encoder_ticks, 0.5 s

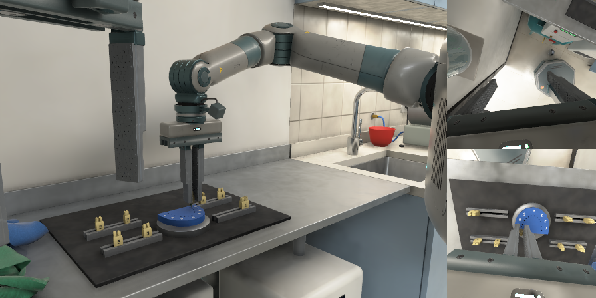R joints 107 23 -110 102 -77 74 -71, 582 -75 73, 0 0 -100, 57 82 0, 12. L joints -5 127 12 118 125 -78 30, 430 436 253, 0 0 -100, 0 -100 0, 128. Torso joints 691. Base. Camera 233 643 336, 35 -92 -19, -93 -36 0
3271,2313,794,3214,1175,2894,1239,12,1994,3488,2188,3394,3473,1159,2392,128,691,0,0,2048

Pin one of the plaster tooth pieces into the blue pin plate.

3258,2312,788,3215,1160,2883,1244,7,1994,3488,2188,3394,3473,1159,2392,128,691,0,0,2048
